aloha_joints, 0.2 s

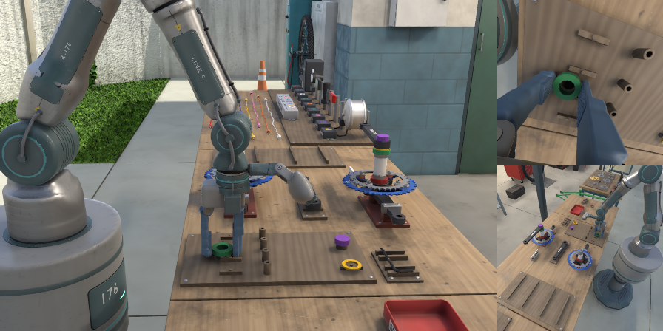R joints -11 22 134 0 25 84, 404 75 15, 0 0 -100, 95 30 0, 42. Torso joints 159. Base. Camera 680 -838 513, -24 92 -32, 97 26 0
[-0.198, 0.380, 2.331, -0.001, 0.430, 1.464, 0.47, 0.159, 0.000, 0.000, 0.000]

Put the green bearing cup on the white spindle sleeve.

[-0.197, 0.380, 2.331, -0.002, 0.431, 1.464, 0.40, 0.159, 0.000, 0.000, 0.000]
